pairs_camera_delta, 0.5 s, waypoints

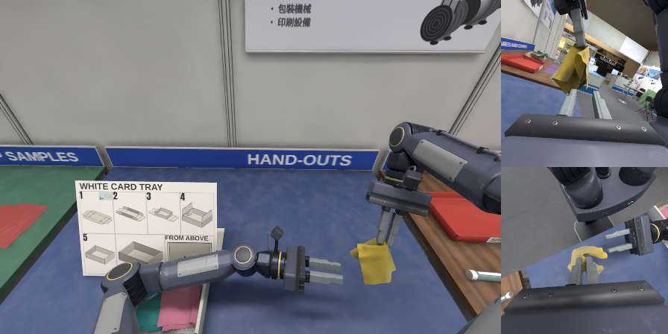R 300 160 522, -21 97 11, -93 -23 30, 8. L 204 253 556, 98 6 -21, -21 31 -93, 30. Base. Camera 1514, 0 -80 -60

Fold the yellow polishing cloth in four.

R: position x=-1 y=+0 z=+0 rotation rx=-0.1 ry=+0.0 rz=+0.0 grip=-2 | L: position x=-1 y=+0 z=+0 rotation rx=-0.1 ry=+0.1 rz=+0.2 grip=-3 | base forward=+0 left=+0 turn_left=+0.0
